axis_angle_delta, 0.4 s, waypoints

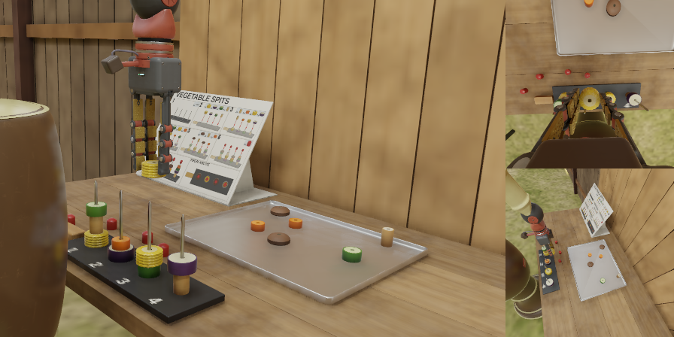R 387 -6 189, 1 0 -100, -1 -100 0, 42. Base. Camera -137 -728 372, 72 66 -21, 69 -73 5

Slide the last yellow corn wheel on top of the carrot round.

position: -5.6 1.8 0.1; rotation: 0.43 0.90 0.05 0.6; gripper: 3.2
base: 0.0 0.0 0.0
